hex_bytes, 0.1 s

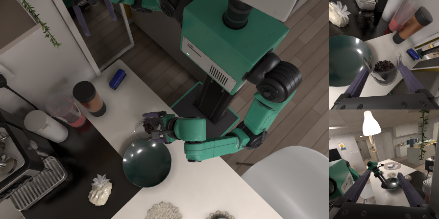R -188 586 462, 38 10 -92, -89 29 -34, 80. L -57 843 224, -60 77 23, -24 -45 86, 75. Camera 970, 0 95 33, 100 0 0

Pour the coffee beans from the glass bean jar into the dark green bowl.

8008008008008008000007D97B17DA7E57D27722F8
